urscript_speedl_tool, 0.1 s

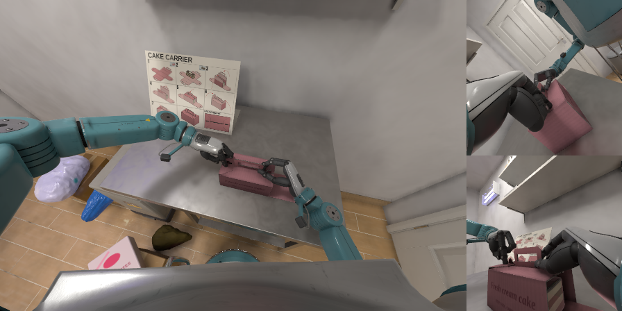R 96 446 266, -85 32 41, 12 -65 75, 0, tips 17 39 125, 18 55 124, 3 45 119. L -24 447 285, 48 87 -13, -84 50 22, 0, tips 21 -43 80, 18 -44 123, 6 -44 75. Base. Head -2 54. Camera 543, 0 81 58, 100 0 0

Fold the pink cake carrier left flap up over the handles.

speedl(in_tool([0.006, -0.007, 0.000, -0.18, -0.34, -0.65]), a=5) # right
rq_move(255) # right
set_thumb([0.000, 0.000, 0.000]) # right
set_index([0.000, 0.000, 0.000]) # right
set_middle([0.000, 0.000, 0.000]) # right
speedl(in_tool([0.000, 0.000, 0.000, 0.00, 0.00, 0.00]), a=5) # left
rq_move(255) # left
set_thumb([0.000, 0.000, 0.000]) # left
set_index([0.000, 0.000, 0.000]) # left
set_middle([0.000, 0.000, 0.000]) # left
set_base([0.000, 0.000, 0.00])
set_head([0.00, 0.00])
